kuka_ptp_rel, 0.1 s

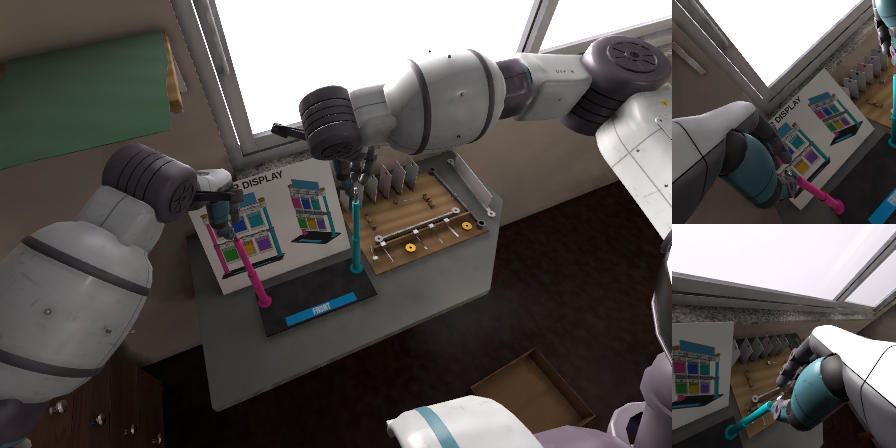R joints 130 6 -89 99 73 -114 126, 656 157 358, 0 0 -100, 77 -64 0, 20, tips 21 38 153, 30 78 155, 6 79 155. L joints 75 86 -31 124 78 -73 31, 604 426 356, 0 1 -100, -99 12 0, 20, tips 22 -37 153, 30 -78 155, 6 -78 154. Torso joints 429. Base. Camera 132 279 865, 63 -9 -77, -21 -98 -5

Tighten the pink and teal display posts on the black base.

R: PTP_REL {A1 1.36, A2 -0.20, A3 -2.55, A4 0.21, A5 1.26, A6 2.42, A7 1.08}
R: GRIP(20.0)
L: PTP_REL {A1 -0.92, A2 0.48, A3 -0.64, A4 0.34, A5 -0.70, A6 1.52, A7 0.38}
